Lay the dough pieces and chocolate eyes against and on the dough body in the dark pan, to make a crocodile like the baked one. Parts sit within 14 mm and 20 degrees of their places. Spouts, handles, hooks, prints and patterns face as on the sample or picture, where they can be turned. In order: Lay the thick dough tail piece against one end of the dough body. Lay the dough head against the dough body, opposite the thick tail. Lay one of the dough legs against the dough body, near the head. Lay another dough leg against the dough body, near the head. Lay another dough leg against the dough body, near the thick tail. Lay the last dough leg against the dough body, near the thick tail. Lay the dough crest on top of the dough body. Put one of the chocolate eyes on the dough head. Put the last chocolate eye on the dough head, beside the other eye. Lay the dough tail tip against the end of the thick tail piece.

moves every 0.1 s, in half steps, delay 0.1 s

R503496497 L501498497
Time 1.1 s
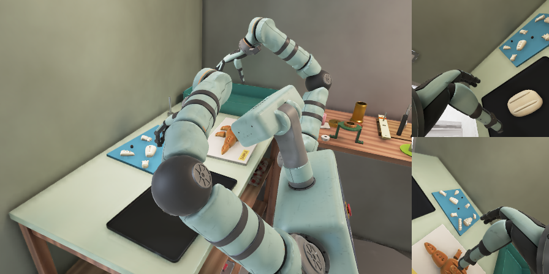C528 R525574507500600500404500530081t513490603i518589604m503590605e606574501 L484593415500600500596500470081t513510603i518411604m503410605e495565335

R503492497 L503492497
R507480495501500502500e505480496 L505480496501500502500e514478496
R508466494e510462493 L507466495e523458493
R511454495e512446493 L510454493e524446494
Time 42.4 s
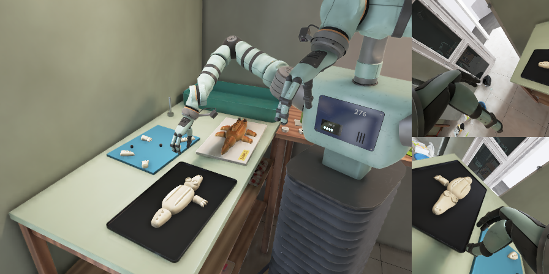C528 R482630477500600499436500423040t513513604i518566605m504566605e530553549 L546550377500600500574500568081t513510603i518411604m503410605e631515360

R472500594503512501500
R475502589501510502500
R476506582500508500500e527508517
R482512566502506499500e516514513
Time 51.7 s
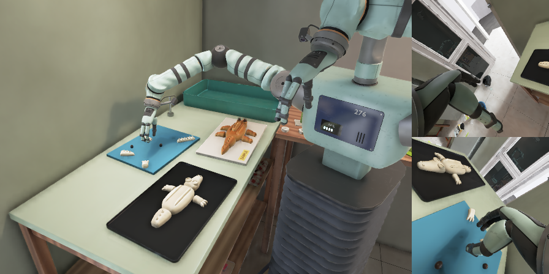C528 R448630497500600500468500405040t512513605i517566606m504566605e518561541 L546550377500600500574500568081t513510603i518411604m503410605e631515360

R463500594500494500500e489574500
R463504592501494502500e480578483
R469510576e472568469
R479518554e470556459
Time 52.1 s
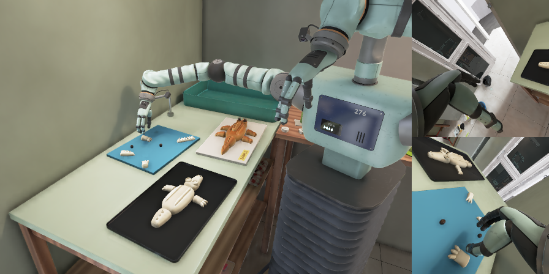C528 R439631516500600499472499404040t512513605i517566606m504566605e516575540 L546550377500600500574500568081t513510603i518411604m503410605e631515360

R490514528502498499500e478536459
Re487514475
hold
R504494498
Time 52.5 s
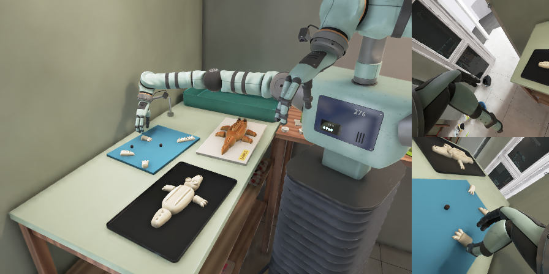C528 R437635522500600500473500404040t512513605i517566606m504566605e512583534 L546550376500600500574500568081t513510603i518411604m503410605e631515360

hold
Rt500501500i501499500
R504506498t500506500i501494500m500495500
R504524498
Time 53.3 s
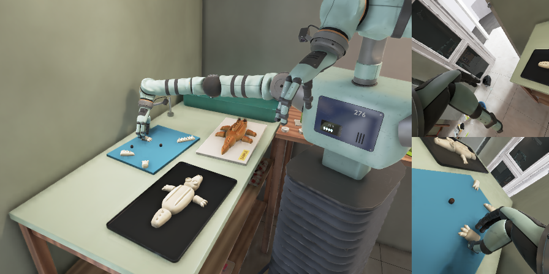C528 R437644522500600500473500404025t513520605i518557606m504558605e511589531 L546550377500600500574500568081t513510603i518411604m503410605e631515360

R506508498t500505500i500494500m500495500e499510487
R506502500t500505500i500499500m500495500
Rt500500499m500495500
Rt500504499i499496499m500500499
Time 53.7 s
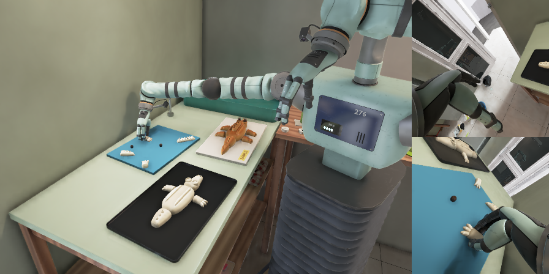C528 R437645522500600500473500404020t512522605i518554606m504555605e510591529 L546550376500600500574500568081t513510603i518411604m503410605e631515360

Rt501508498i499493498m500499499
Rm500500499
Rm500499500
R504488500
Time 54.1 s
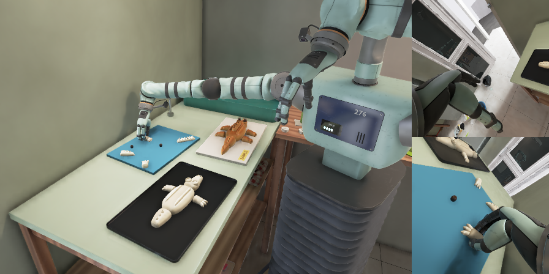C528 R437645522500600500473500404018t513523604i517553605m504554605e510591529 L546550376500600500574500568081t513510603i518411604m503410605e631515360

R504472500
R506452493
R513434479
R527436456500502500500e535484552
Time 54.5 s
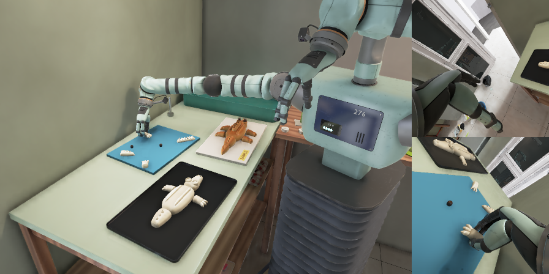C528 R438636520500600500473500404017t513524604i517552605m504554605e513586535 L545550377500600500574500568081t513510603i518411604m503410605e631515360

R541448428500504500500e539484555
R547464411498506501500e532476545
R550480403498506501500e524476531
R550490403498504501500
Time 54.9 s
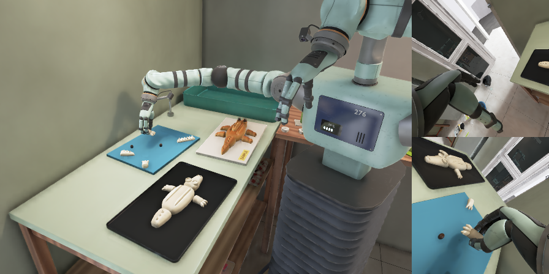C528 R445629504500600501469501405017t513524604i517552605m504554605e519582544 L546550377500600500574500568081t513510603i518411604m503410605e631515360

R549496401497504499500t500506499m500498500
R549496401497506499500
R552496402498506501500
R552496402498504501500
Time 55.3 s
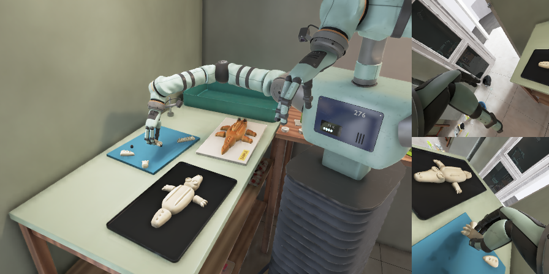C528 R457629480500600501465501406016t512524605i517552605m504554605e521577546 L546550376500600500574500568081t513510603i518411604m503410605e631515360

R550496403497504499500
R548496402497506499500
R548496402498506501500
R549496401498506501500
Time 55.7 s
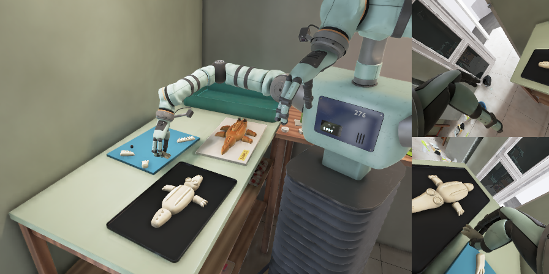C528 R466629461500600501462501408016t512524605i517552605m504553605e517577542 L546550376500600500574500568081t513510603i518411604m503410605e631515360

R550494403498506501500
R552494402498504501500
R549496401498504501500
R549500401498506501500
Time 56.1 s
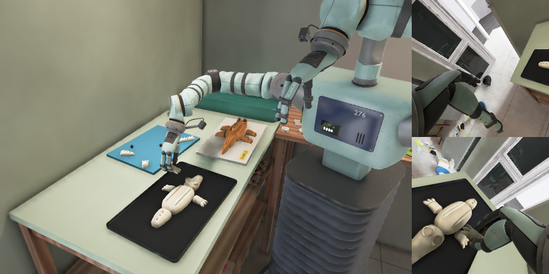C528 R477629439500600501458501409016t512524605i517552605m504553605e510584532 L546550377500600500574500568081t513510603i518411604m503410605e631515360

R550504403500506500500
R546512409500504500500
R545524416497504499500
R536536437
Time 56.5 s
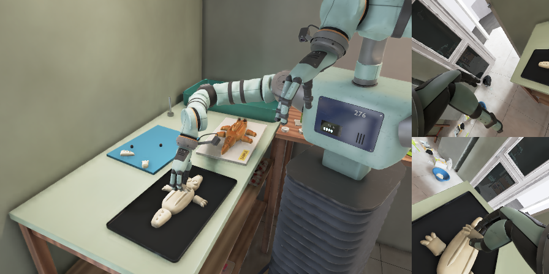C528 R487632418500600501455501411016t512524605i517552605m504553605e504593514 L546550376500600500574500568081t513510603i518411604m503410605e631515360

R521542463
R511532485
hold
hold
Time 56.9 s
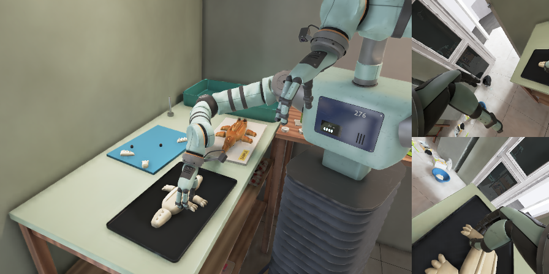C528 R491640410500600500454500411016t512524605i517552605m504553605e504601505 L546550376500600500574500568081t513510603i518411604m503410605e631515360

hold
R502498499
R501512497
R500524500
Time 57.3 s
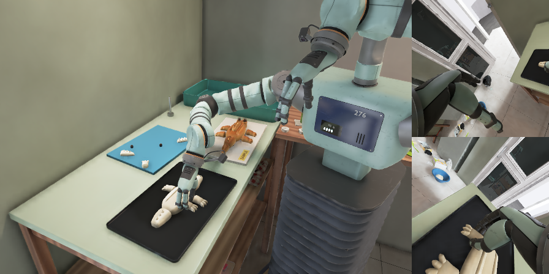C528 R491640410500600500454500411016t512524605i517552605m504553605e505601505 L546550376500600500574500568081t513510603i518411604m503410605e631515360

R501526502
R503524501
R502518499501500502500
R502510499
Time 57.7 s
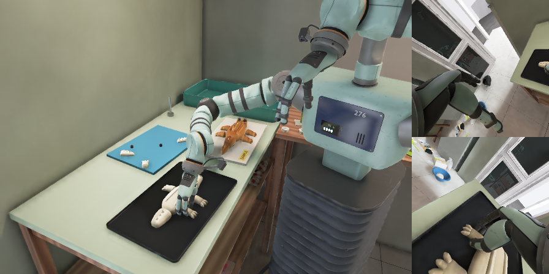C528 R490647410500600500454500411016t512524605i517552605m504553605e506605505 L546550377500600500574500568081t513510603i518411604m503410605e631515360

hold
R503502501
hold
hold
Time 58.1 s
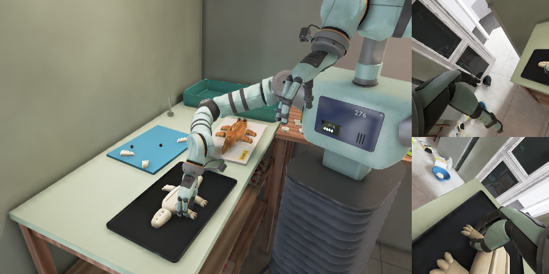C528 R490647410499600500454500411016t512524605i517552605m504553605e506605505 L546550376500600500574500568081t513510603i518411604m503410605e631515360

Rt501505499i500497500m500499499
Rt500502500i500499500
Rt500499500i500501500m500501500
Rt500498500m500502501
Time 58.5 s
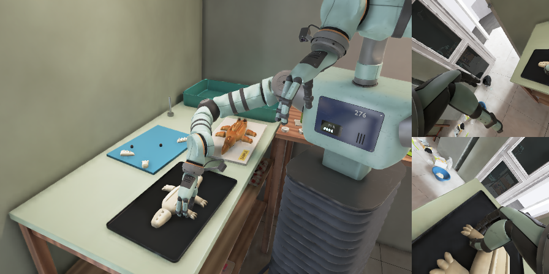C528 R490647410499600500454500411016t512524605i517552605m504553605e506605505 L546550376500600500574500568081t513510603i518411604m503410605e631515360

Rt500498500i500502500m500502501
Rt500497500i500503500m500503500
Rt500494500i500507500m500506500
Rt501488500i500512500m500510500
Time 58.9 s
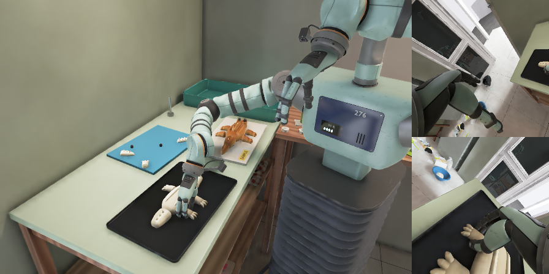C528 R490648410499600500454500411022t511521605i517555605m504556605e506605505 L546550376500600500574500568081t513510603i518411604m503410605e631515360

Rt501488500i500511500m500509500
Rt502489500i500510500
Rt501493499i500507500m500503500
Rt501499500m500502500
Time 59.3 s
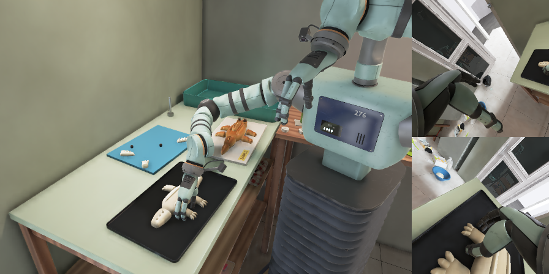C528 R490648410499600500454500411045t513509604i517567605m504565605e506605505 L546550377500600500574500568081t513510603i518411604m503410605e631515360

R502494499t500503500m500502500
R502476499t500504500i501501500
R501452502t500504500i500498500m500501500
R492434516500506500500i500497500m500499500
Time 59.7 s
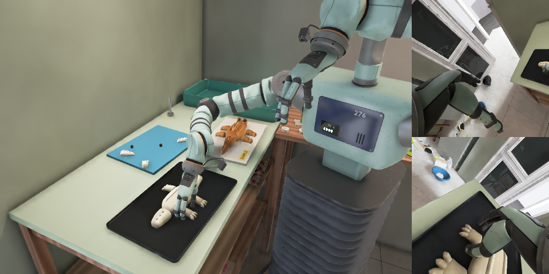C528 R490645410500600500454500411045t513511604i518570605m504567605e506604505 L546550376500600500574500568081t513510603i518411604m503410605e631515360

R478430535500514500500i500496500
R463446557500524500500
R452466572500532500500
R448480576500536500500e511474552
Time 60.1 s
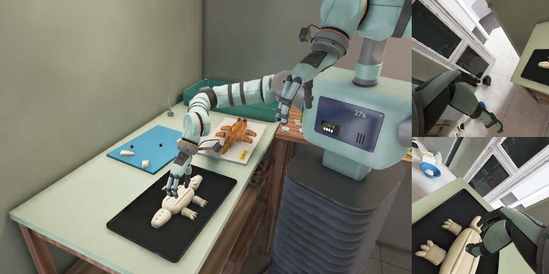C528 R483633420499600500442500419041t513513604i518566605m504566605e504595511 L546550376500600500574500568081t513510603i518411604m503410605e631515360

R445488580502538499500e514478548
R445494580502538499500
R446496579501536502500
R446496579501536502500
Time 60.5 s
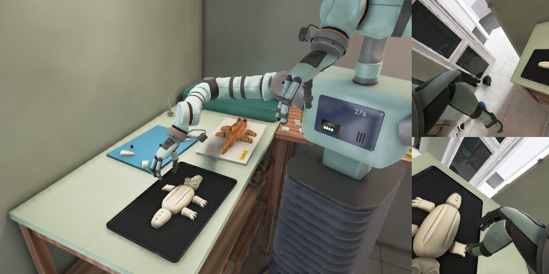C528 R471631438500600500421500438041t513513604i518566605m504566605e507589523 L546550377500600500574500568081t513510603i518411604m503410605e631514360

R445496580500538500500
R445498580500538500500
R446498579501536502500
R448502578501536502500
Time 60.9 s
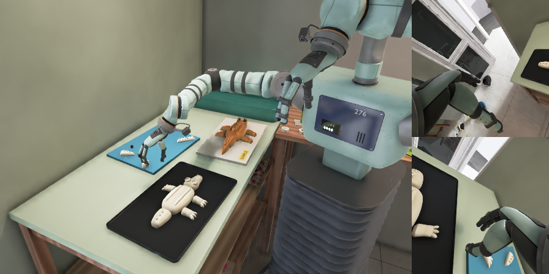C528 R456631458500600500406500466041t513513604i518566605m504566605e511581533 L546550377500600500574500568081t513510603i518411604m503410605e631515360

R450506573500534500500
R461512558500524500500
R474516541503512501500
R489508520503506501500
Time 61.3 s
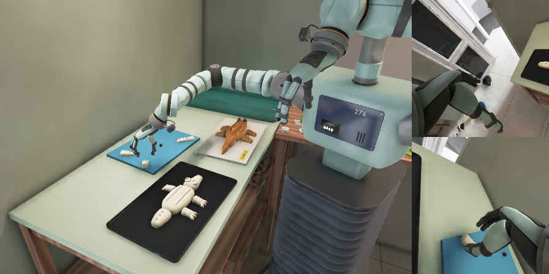C528 R448634470500600500401500484041t513513604i518566605m504566605e512579535 L546550377500600500574500568081t513510603i518411604m503410605e631515360

R498500505
hold
hold
R504514498t499502500i500497500m500497500
R504532498500498500500t499504500i500495500m500495500
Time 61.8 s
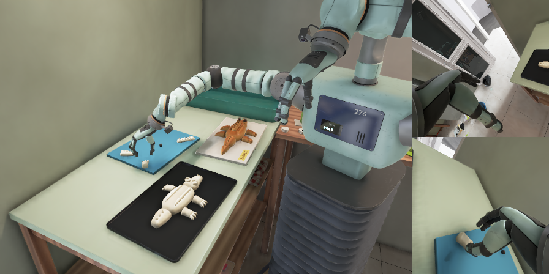C528 R446635472500600500401500486040t513513604i518566605m504566605e513581535 L546550376500600500574500568081t513510603i518411604m503410605e631515360

R504536500t500504500i500495500
R504532500t500504500i500495500m500495500
R504524500t500504500i500495500m500495500
R504516500t500504500i500495500m500495500
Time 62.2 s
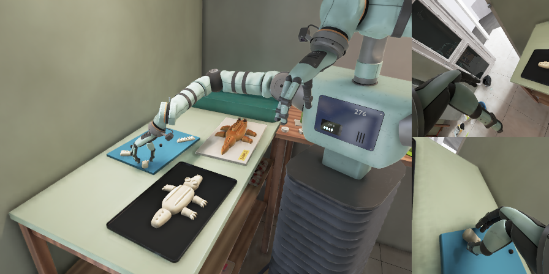C528 R447644471501600500401501485031t513517604i518560605m504560605e513585535 L546550377500600500574500568081t513510603i518411604m503410605e631515360

Rt500504500i500495500m500495500
R502498499t500504500i500495500m500495500
Rt500504500i500495500m500495500
Rt500499500i500499500m500495500
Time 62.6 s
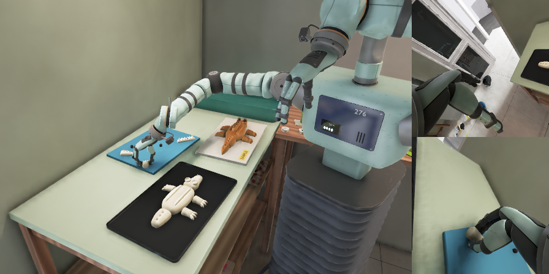C528 R446645472500600500401500485022t513520605i518554606m504555605e513586535 L546550377500600500574500568081t513510603i518411604m503410605e631515360

Rt500503499i500498499m500500499
Rt500508498i500496498m500499499
R504494500m500500499
R504482500m500498499
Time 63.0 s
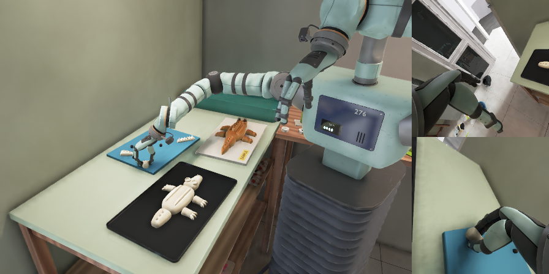C528 R446645471500600500401500485020t513521604i518553605m504554605e513586535 L546550376500600500574500568081t513510603i518411604m503410605e631515360

R504464498i499496499
R508444488501496502500t501506499
R513434475501490502500
R520444459500478500500
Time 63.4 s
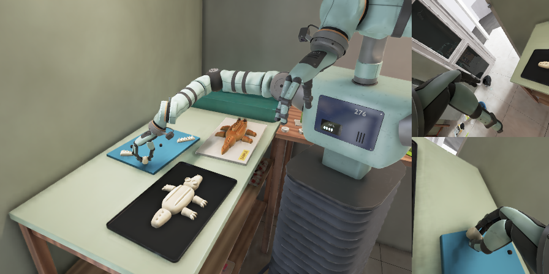C528 R447639470500600501401500484018t512522604i517553605m503553605e512582535 L546550377500600500574500568081t513510603i518411604m503410605e631515360

R525460446499468498500
R528474438500462500500
R529484436498462501500
R529490436498462501500
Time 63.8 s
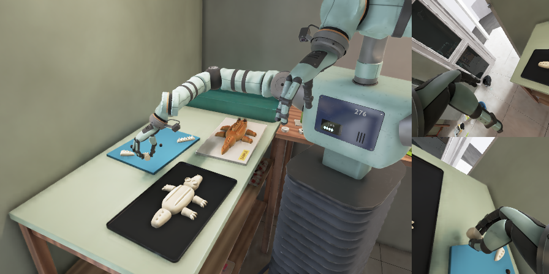C528 R452630459500600501407500462017t513523604i517553605m503553605e511581532 L546550376500600500574500568081t513510603i518411604m503410605e631515360

R529492436500462500500
R531494435500462500500
R531498435499462498500
R530504437499462498500
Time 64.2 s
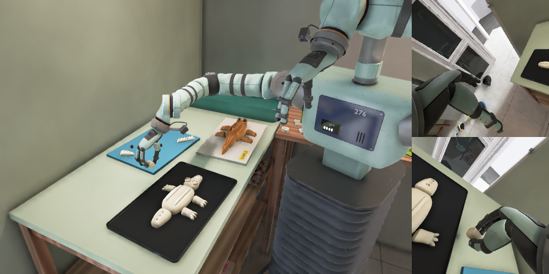C528 R458629445499600501422500437017t513523604i517552605m503553605e508586526 L546550377500600500574500568081t513510603i518411604m503410605e631514360

R530508437498462501500
R528516438498462501500
R526526443500466500500
R522536458500478500500
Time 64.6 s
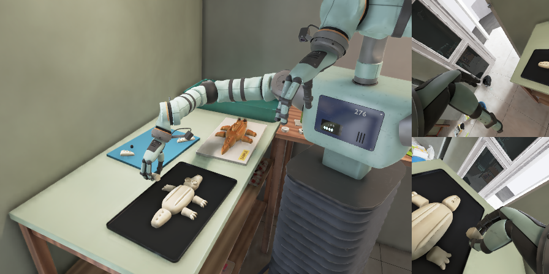C528 R464633429500600500447500415017t513523604i517552605m503553605e505594515 L546550376500600500574500568081t513510603i518411604m503410605e631514360

R513538475500490500500
R509524490
hold
R503496501498500501500
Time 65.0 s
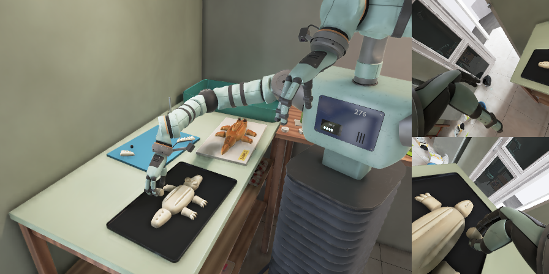C528 R466640424500600501454501411017t513523604i517552605m503553605e505598512 L546550376500600500574500568081t513510603i518411604m503410605e631514360

hold
hold
R501510497
R501524497
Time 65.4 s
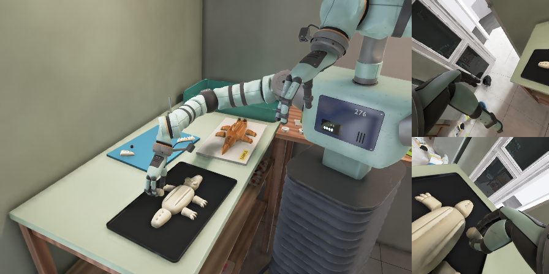C528 R466640424500600500454500411017t513523604i517552605m503553605e506598512 L546550377500600500574500568081t513510603i518411604m503410605e631514360

R502528499
R502526499
R502518499501500502500
R504510500
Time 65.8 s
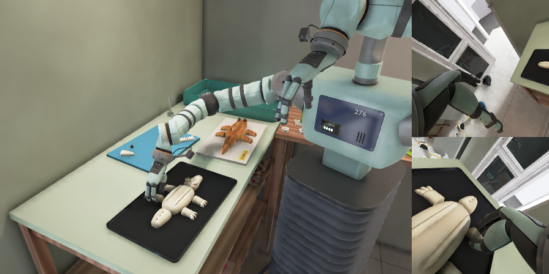C528 R466646423500600500454500411017t513523604i517552605m503553605e506601511 L546550376500600500574500568081t513510603i518411604m503410605e631514360

R504504500
hold
hold
hold
Rt500503500i500498500m500499500
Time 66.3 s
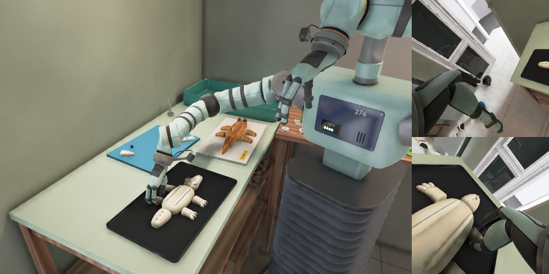C528 R466648423500600500454500411017t513523604i517552605m503553605e507602511 L546550376500600500574500568081t513510603i518411604m503410605e631514360

Rt500499500i500500501m500500501
Ri500501500m500501500
Rt500498500i500502500m500502500
Rt500498500i500503500m500503500
Rt500497500i500503500m500504500
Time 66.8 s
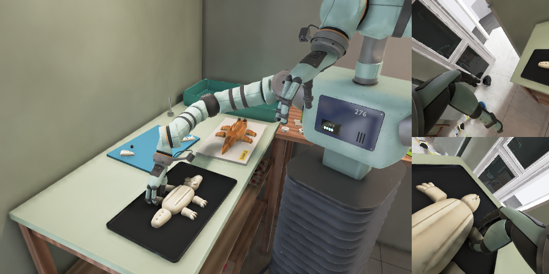C528 R466648423500600500454500411020t513521604i517554605m503554605e507602511 L546550376500600500574500568081t513510603i518411604m503410605e631514360

Rt500491500i500511500m500510500
Rt500489500i500513500
Rt500489500i500514500m500507500
Ri501510499
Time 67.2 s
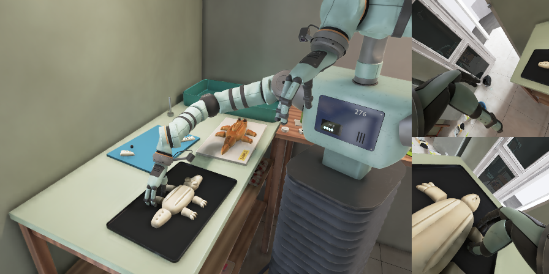C528 R466648424500600500454500411038t512513604i517563605m503563605e507602511 L546550377500600500574500568081t513510603i518411604m503410605e631514360

Rt501500500i501507499
Rt500503500i501503500
R503486501t500507500i500498501
R502466499t500510500i499493501m500498500
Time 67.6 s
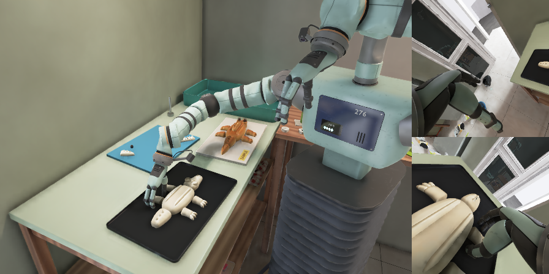C528 R466648424500600500454500411045t513511604i518572605m503565605e507602511 L546550376500600500574500568081t513510603i518411604m503410605e631514360

R506446508500498500500m500498500
R509430527500496500500t500498500i500498500m500501500
R511434552500488500500i500499500
R516452578500480500500t500495500
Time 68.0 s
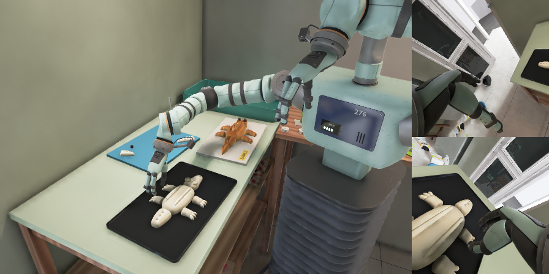C528 R467636428499600500456500410036t513517604i518566605m503564605e506596515 L546550376500600500574500568081t513510603i518411604m503410605e631514360

R516470595500474500500
R517484601502472499500
R517492603501472497500
R517496603501472497500e541468567
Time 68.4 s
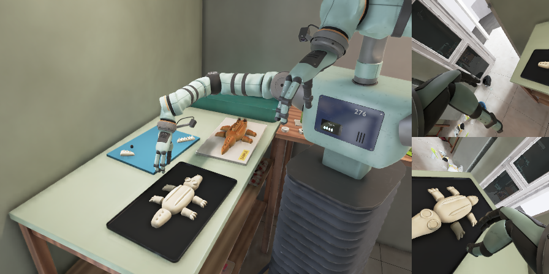C528 R470631449499600500474500403040t513513604i518565605m503566605e511586532 L546550377500600500574500568081t513510603i518411604m503410605e631514360

R519496603500472500500
R519496603500472500500
R517498603502472499500
R517498603502472499500
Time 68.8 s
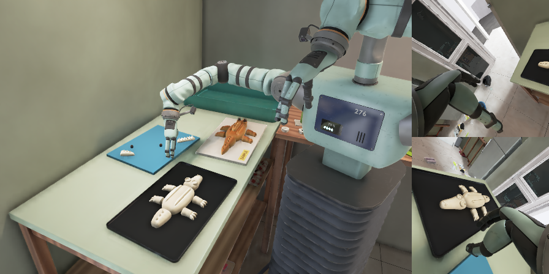C528 R474630471499600500495500400040t513513604i518565605m503566605e521578546 L546550377500600500574500568081t513510603i518411604m503410605e631514360

R518498605502472499500
R518498605502472499500
R520498604502472499500
R520500604502472499500
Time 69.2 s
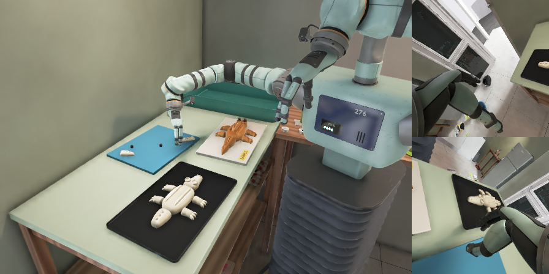C528 R477630494499600500517500401040t513513604i517565605m503566605e530579555 L546550377500600500574500568081t513510603i518411604m503410605e631515360

R519502601501474497500
R517504597502476499500
R515510583502480499500
R513518562502488499500
